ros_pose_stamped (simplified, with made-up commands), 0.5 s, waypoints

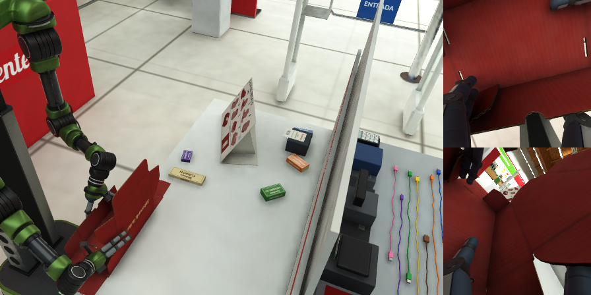R 561 -85 75, 27 96 1, 53 -15 84, 126, tips 0 -74 145, 12 73 146, -12 74 147. L 400 24 41, 14 0 -99, -31 -95 -4, 126, tips 0 75 145, 12 -74 147, -12 -73 147. Base. Camera 1170 -736 1261, -26 72 -65, 92 38 6
right_pose: {position: {x: 0.5614, y: -0.0851, z: 0.0750}, orientation: {x: -0.291, y: -0.641, z: -0.702, w: 0.110}}
right_gripper: {position: 0.1261}
right_thumb: {thumb_x: 0.0000, thumb_y: -0.0744, thumb_z: 0.1451}
right_index: {index_x: 0.0115, index_y: 0.0730, index_z: 0.1465}
right_middle: {middle_x: -0.0115, middle_y: 0.0742, middle_z: 0.1467}
left_pose: {position: {x: 0.3996, y: 0.0237, z: 0.0409}, orientation: {x: -0.985, y: 0.159, z: -0.070, w: 0.011}}
left_gripper: {position: 0.1261}
left_thumb: {thumb_x: 0.0000, thumb_y: 0.0749, thumb_z: 0.1452}
left_index: {index_x: 0.0115, index_y: -0.0736, index_z: 0.1466}
left_middle: {middle_x: -0.0115, middle_y: -0.0727, middle_z: 0.1474}
base: {forward: 0.0000, left: 0.0000, turn_left: 0.000}

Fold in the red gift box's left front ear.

right_pose: {position: {x: 0.5601, y: -0.0861, z: 0.0671}, orientation: {x: -0.290, y: -0.649, z: -0.696, w: 0.100}}
right_thumb: {thumb_x: 0.0000, thumb_y: -0.0970, thumb_z: 0.1325}
right_index: {index_x: 0.0115, index_y: 0.0729, index_z: 0.1475}
right_middle: {middle_x: -0.0115, middle_y: 0.0732, middle_z: 0.1470}
left_pose: {position: {x: 0.4076, y: 0.0765, z: 0.1138}, orientation: {x: -0.985, y: 0.145, z: -0.097, w: 0.008}}
left_gripper: {position: 0.1043}
left_thumb: {thumb_x: 0.0000, thumb_y: 0.0549, thumb_z: 0.1454}
left_index: {index_x: 0.0115, index_y: -0.0540, index_z: 0.1461}
left_middle: {middle_x: -0.0115, middle_y: -0.0738, middle_z: 0.1463}
base: {forward: -0.0001, left: -0.0001, turn_left: 0.000}
